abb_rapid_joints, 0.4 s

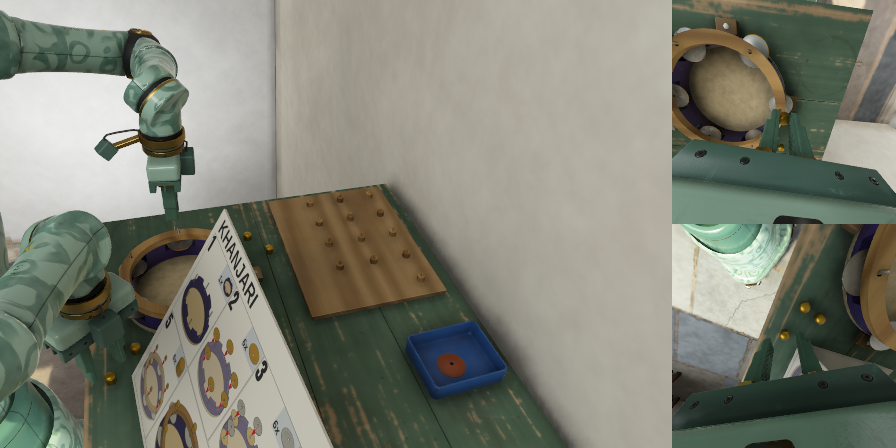R joints 97 27 -110 123 -128 88 -74, 349 -83 41, 1 0 -100, 55 83 1, 32. L joints 70 49 -68 127 122 -126 129, 378 197 97, -2 0 -100, -21 98 0, 14. Torso joints 330. Base. Camera 636 -555 676, 2 79 -62, 100 2 6
T_ROB_R: MoveAbsJ [96.6,27.1,-109.6,122.9,-127.6,87.5,-74.4], vmax, fine, tool0;
T_ROB_R: g_MoveTo 32.1;
T_ROB_L: MoveAbsJ [70.5,49.5,-68.2,126.8,121.9,-125.7,129.1], vmax, fine, tool0;
T_ROB_L: g_MoveTo 13.7;
Set_torso [329.6];
Set_base [0.0,0.0,0.0];

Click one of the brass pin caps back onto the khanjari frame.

T_ROB_R: MoveAbsJ [96.6,27.2,-109.6,122.9,-127.5,87.5,-74.5], vmax, fine, tool0;
T_ROB_L: MoveAbsJ [70.7,48.1,-68.4,125.5,121.2,-125.8,129.1], vmax, fine, tool0;
T_ROB_L: g_MoveTo 0.0;
